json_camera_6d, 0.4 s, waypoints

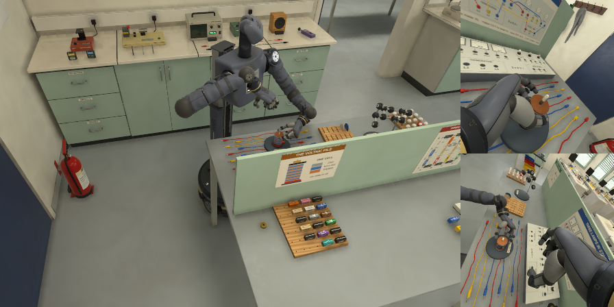R 175 -226 1511, -2 63 77, 99 12 -7, 40, tips 15 9 116, 15 85 117, 7 43 74, -10 40 66, -22 39 60. L 290 -114 1761, -92 31 25, -4 -70 71, 36, tips 15 -11 124, 15 -82 126, 6 -44 66, -10 -42 58, -22 -40 53. Base. Camera 1238, 3 -71 -70
{"right": {"position": [0.175, -0.226, 1.511], "rotation": [0.137, -0.766, 0.628, 0.990, 0.117, -0.073], "gripper": 0.040, "thumb": [0.015, 0.009, 0.116], "index": [0.015, 0.085, 0.117], "middle": [0.007, 0.043, 0.074], "ring": [-0.010, 0.040, 0.066], "little": [-0.022, 0.039, 0.060]}, "left": {"position": [0.290, -0.114, 1.761], "rotation": [-0.395, -0.642, -0.657, -0.040, -0.702, 0.711], "gripper": 0.036, "thumb": [0.015, -0.011, 0.124], "index": [0.015, -0.082, 0.126], "middle": [0.006, -0.044, 0.066], "ring": [-0.010, -0.042, 0.058], "little": [-0.022, -0.040, 0.053]}, "base": [0.000, 0.000, 0.000]}

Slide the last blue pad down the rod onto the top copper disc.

{"right": {"position": [0.175, -0.226, 1.511], "rotation": [0.137, -0.766, 0.629, 0.990, 0.117, -0.073], "gripper": 0.040, "thumb": [0.015, 0.009, 0.116], "index": [0.015, 0.086, 0.117], "middle": [0.007, 0.043, 0.075], "ring": [-0.010, 0.040, 0.066], "little": [-0.021, 0.039, 0.059]}, "left": {"position": [0.290, -0.119, 1.756], "rotation": [-0.431, -0.632, -0.644, -0.040, -0.700, 0.713], "gripper": 0.038, "thumb": [0.015, -0.011, 0.124], "index": [0.015, -0.082, 0.125], "middle": [0.006, -0.043, 0.074], "ring": [-0.010, -0.041, 0.062], "little": [-0.021, -0.040, 0.059]}, "base": [0.000, 0.000, 0.000]}
